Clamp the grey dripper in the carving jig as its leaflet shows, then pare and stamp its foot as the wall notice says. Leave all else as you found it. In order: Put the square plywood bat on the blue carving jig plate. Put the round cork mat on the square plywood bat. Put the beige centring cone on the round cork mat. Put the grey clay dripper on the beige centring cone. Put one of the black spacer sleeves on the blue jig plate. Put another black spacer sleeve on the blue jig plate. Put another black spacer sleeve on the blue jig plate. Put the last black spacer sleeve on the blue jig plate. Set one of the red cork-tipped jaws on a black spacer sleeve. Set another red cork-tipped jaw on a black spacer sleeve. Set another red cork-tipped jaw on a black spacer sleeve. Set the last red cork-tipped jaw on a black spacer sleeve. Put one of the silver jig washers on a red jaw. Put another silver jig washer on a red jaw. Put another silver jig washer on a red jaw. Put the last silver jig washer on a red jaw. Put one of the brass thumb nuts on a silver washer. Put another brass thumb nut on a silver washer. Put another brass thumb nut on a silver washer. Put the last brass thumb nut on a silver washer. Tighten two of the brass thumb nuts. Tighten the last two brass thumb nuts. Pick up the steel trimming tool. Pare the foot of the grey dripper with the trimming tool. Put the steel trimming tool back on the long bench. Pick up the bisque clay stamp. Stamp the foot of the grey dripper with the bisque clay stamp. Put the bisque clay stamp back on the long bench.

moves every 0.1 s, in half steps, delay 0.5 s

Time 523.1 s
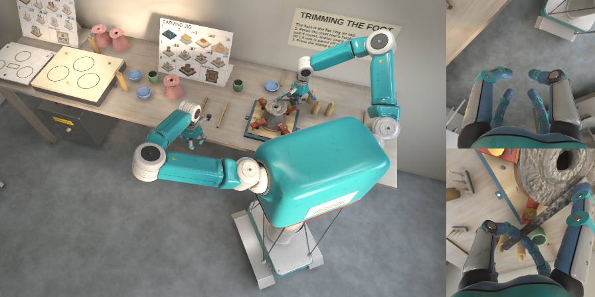C559 R591776485504600500511500599008t500489612i592500611m500511611r412500615e647681471 L468768421500600500599500487039t500527623i527500623m500474623r474500623e443696356

R459500443498562498500e434484464
R464496454498542498500e453490472
R476490469496522497500e475494485
R486484481
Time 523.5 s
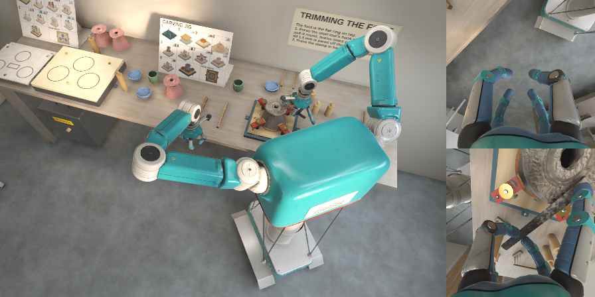C559 R588775464502600497576500565008t500489612i593500611m500510611r412500615e637670463 L468768421500600500599500487039t500527623i527500623m500474623r474500623e443696356

R492482488
R497486493t500504497m500495497
hold
hold
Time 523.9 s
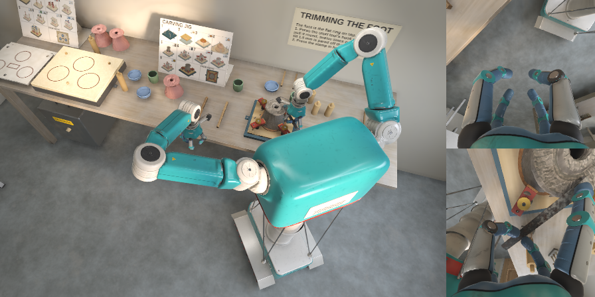C559 R580775452501600497596500528008t500489612i593500611m500510611r412500615e625665454 L468768421500600500599500487039t500527623i527500623m500474623r474500623e443696356

hold
R456496516
R414494532
R408500532
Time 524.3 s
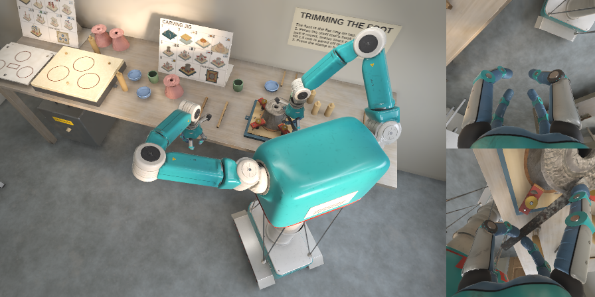C559 R578773449502600495597499525008t500489612i590500613m500510610r412500615e624664453 L468768421500600500599500487039t500527623i527500623m500474623r474500623e443696356

R428504524
R460508506502500502500
R486510489
R500510478502496500500t500505496i498500502
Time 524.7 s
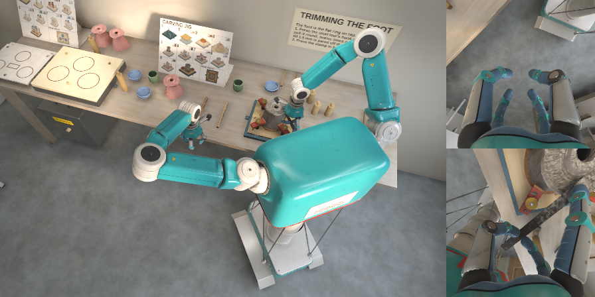C559 R572772452502600495597500525008t500489612i590500613m500510611r412500615e620667455 L468768421500600500599500487039t500527623i527500623m500474623r474500623e443696356

R509510473500488500500
R534506472500468500500
R562502476498448500500i498500502
R579502483496438499500i499500501e550488516
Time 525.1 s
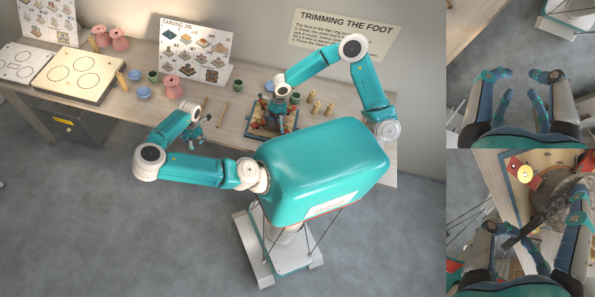C559 R559774455501600494597500525008t500489612i590500613m500510611r412500615e613673456 L468768421500600500599500487039t500527623i527500623m500474623r474500623e443696356

R584500497496432499500
R591500522498416498500
R596500548498398498500
R589500573498390500500e612532549
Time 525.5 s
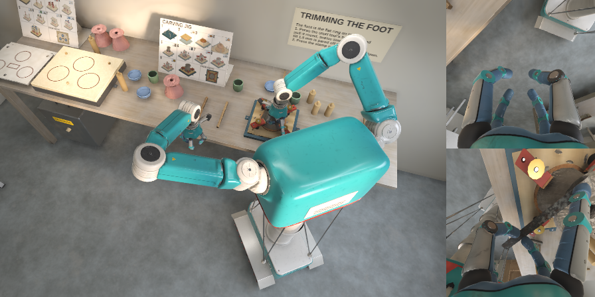C559 R563775451502600497592500540008t500489612i592500612m500511611r412500615e616670456 L468768421500600500599500487039t500527623i527500623m500474623r474500623e443696356

R574500588498390500500e609544544
R549500600498390498500e604574550
R529500610500390498500e596602552
R505500617502390498500e564612548
